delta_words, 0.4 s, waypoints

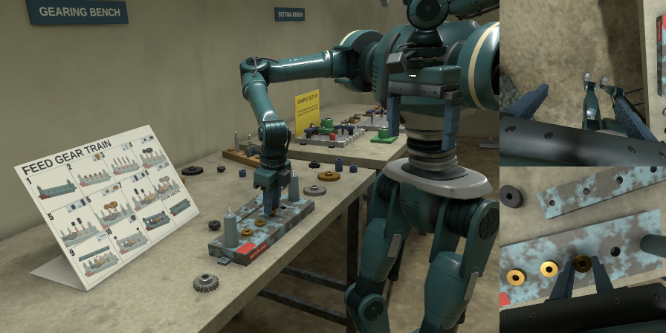R 33 434 1003, -5 99 14, 57 -8 82, 29. L 288 185 703, 0 100 0, -44 0 90, 110. Base. Camera 492, -2 30 95, 100 6 0

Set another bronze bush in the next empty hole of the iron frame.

R right 1 down 9 away 1 tipnear 4 tipleft 3 close 28 L right 0
